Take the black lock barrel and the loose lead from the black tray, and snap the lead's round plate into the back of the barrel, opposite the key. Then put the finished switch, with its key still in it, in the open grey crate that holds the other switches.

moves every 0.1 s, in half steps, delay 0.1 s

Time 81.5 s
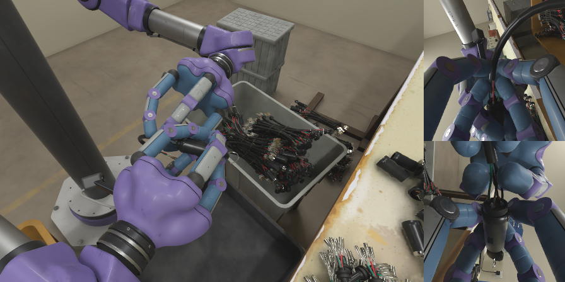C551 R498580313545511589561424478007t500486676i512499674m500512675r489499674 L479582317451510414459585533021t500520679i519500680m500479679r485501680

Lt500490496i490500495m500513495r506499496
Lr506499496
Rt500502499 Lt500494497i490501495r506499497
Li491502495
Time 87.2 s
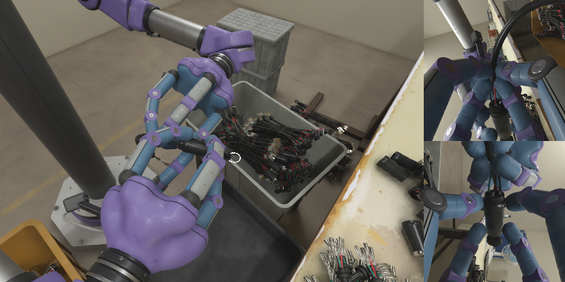C551 R494580307537512592566427483040t500469679i531500680m501528680r471499680 L479582317451510414459585533010t500515678i515499678m501486678r489502677

Rt500509497i488499495m499489495r511501495 Lt503486491
Rt500508496 Lt503486491
Rm498490495r509502496 Lt503486492
Ri491496496 Lt503487492
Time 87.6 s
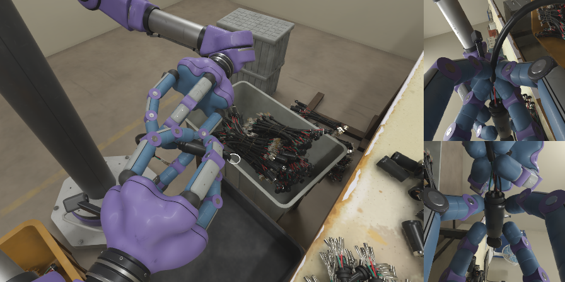C551 R494580307537512592566427483035t500471679i528502678m503525679r474498678 L479582317451510414459585533010t500515678i515499678m501485678r489501677

Ri492495496m496492496r507504497 Lt503487492
Lt503486492
Rt500508497i491495496m495491496r508504496 Lt503486492
Rt500511495i486494493m495487493r512504494 Lt503486492
Rt500512495r513505494 Lt503486492
R501500498m494486493 Lt503486492
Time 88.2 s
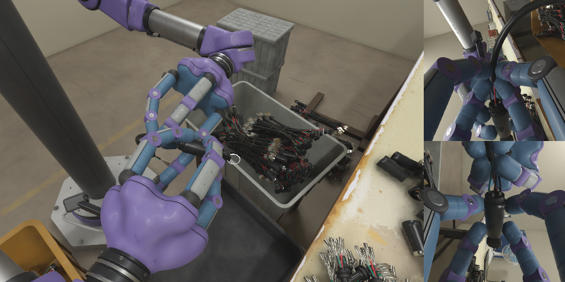C551 R494580307537512592566427483034t500471679i528502678m503525678r475498678 L479582317451510414459585533010t500515678i515499678m501485678r489501677

R504500498i486493494 Lt503486492
R506498499 Lt503486492
R507498498 Lt503487491
Ri485492493m493487494r512506494 Lt503487491
